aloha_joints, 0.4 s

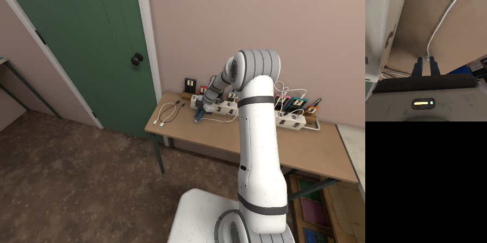R joints -19 49 90 28 53 50, 567 261 24, -26 31 -91, -77 -64 0, 18. Torso joints 480. Base. Camera -4 173 705, 59 19 -78, 30 -95 0
[-0.328, 0.854, 1.575, 0.489, 0.933, 0.869, 0.17, 0.480, 0.000, 0.000, 0.000]

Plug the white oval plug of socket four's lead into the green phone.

[-0.311, 0.803, 1.572, 0.454, 0.968, 0.909, 0.24, 0.480, 0.000, 0.000, 0.000]
